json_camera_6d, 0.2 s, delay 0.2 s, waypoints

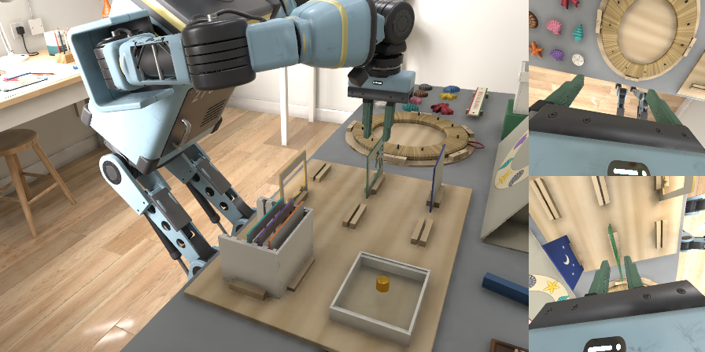R 219 -84 857, 5 87 48, -88 -19 44, 26. L 306 -331 1126, 5 88 48, -48 44 -76, 110. Base. Camera 474, -5 -88 -48
{"right": {"position": [0.219, -0.084, 0.857], "rotation": [-0.479, 0.444, -0.757, -0.876, -0.195, 0.441], "gripper": 0.026}, "left": {"position": [0.306, -0.331, 1.126], "rotation": [0.876, 0.193, -0.441, -0.479, 0.440, -0.759], "gripper": 0.110}, "base": [0.000, 0.000, 0.000]}

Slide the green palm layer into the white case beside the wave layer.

{"right": {"position": [0.222, -0.064, 0.866], "rotation": [-0.480, 0.441, -0.759, -0.876, -0.197, 0.440], "gripper": 0.026}, "left": {"position": [0.306, -0.331, 1.126], "rotation": [0.876, 0.193, -0.441, -0.479, 0.440, -0.759], "gripper": 0.110}, "base": [0.000, 0.000, 0.000]}
